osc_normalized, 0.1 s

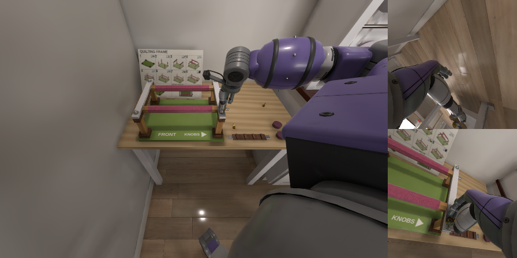R 389 -418 958, -10 15 -98, 55 -82 -18, 18, tips 15 30 124, 24 63 125, 6 63 125, -10 41 66. L -196 246 483, -65 -65 -40, 31 -70 64, 96, tips 15 12 123, 21 -106 124, 4 -106 125, -13 -107 122. Base. Head -40 50. Camera 139 -50 1325, 49 -42 -76, -64 -76 0

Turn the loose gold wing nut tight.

[0.002, 0.000, 0.000, -0.013, 0.002, -0.028, 0.68, 0.000, 0.000, 0.000, 0.000, 0.000, 0.000, 0.000, 0.000, 0.000, 0.000, 0.000, 0.000, 0.000, 0.000, 0.000, 0.000, 0.000, 0.000, -1.00, 0.000, 0.000, 0.000, 0.000, 0.000, 0.000, 0.000, 0.000, 0.000, 0.000, 0.000, 0.000, 0.000, 0.000, 0.000, 0.000, 0.000]
